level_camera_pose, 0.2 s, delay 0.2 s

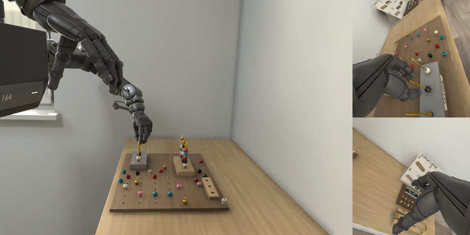R -137 38 417, 0 100 0, 100 0 -9, 81, tips 13 -10 103, 18 89 104, 3 90 105, -11 90 102, -24 88 86. L -135 309 1063, 0 100 0, -57 0 82, 23, tips 12 -22 105, 20 -57 106, 5 -57 105, -8 -34 55, -18 -33 50. Base. Camera 416, 1 20 98, 100 -3 0
R466510354500600500600500491081t500500500i500500500m500500500r500500500l500500500 L466577516500600500443500582023t500500500i500500500m500500500r500500500l500500500 B500500500

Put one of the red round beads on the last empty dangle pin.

L474570508500600500454500589024t500501500i500499500m500499500
